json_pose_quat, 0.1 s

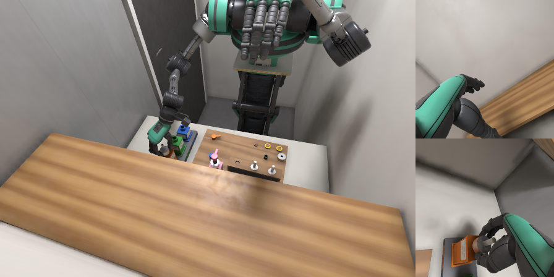R 570 -319 162, 0 1 -100, 84 -55 0, 29, tips 15 26 124, 24 69 125, 6 69 125, -10 41 59, -21 40 54. L 582 2 625, 50 0 -87, -87 0 -50, 96, tips 15 12 123, 21 -106 124, 4 -106 125, -13 -107 122, -28 -104 102. Base. Camera 980 46 855, -57 -23 -78, -28 96 -8
{"right": {"position": [0.570, -0.319, 0.162], "rotation": [0.003, -0.880, -0.475, -0.002], "gripper": 0.029, "thumb": [0.015, 0.026, 0.124], "index": [0.024, 0.069, 0.125], "middle": [0.006, 0.069, 0.125], "ring": [-0.010, 0.041, 0.059], "little": [-0.021, 0.040, 0.054]}, "left": {"position": [0.582, 0.002, 0.625], "rotation": [0.182, -0.685, 0.682, -0.181], "gripper": 0.096, "thumb": [0.015, 0.012, 0.123], "index": [0.021, -0.106, 0.124], "middle": [0.004, -0.106, 0.125], "ring": [-0.013, -0.107, 0.122], "little": [-0.028, -0.104, 0.102]}, "base": [0.000, 0.000, 0.000]}

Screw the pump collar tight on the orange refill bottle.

{"right": {"position": [0.571, -0.318, 0.160], "rotation": [0.003, -0.956, -0.294, 0.003], "gripper": 0.014, "thumb": [0.016, 0.032, 0.123], "index": [0.023, 0.066, 0.125], "middle": [0.006, 0.066, 0.125], "ring": [-0.010, 0.041, 0.057], "little": [-0.021, 0.040, 0.053]}, "left": {"position": [0.582, 0.002, 0.624]}}
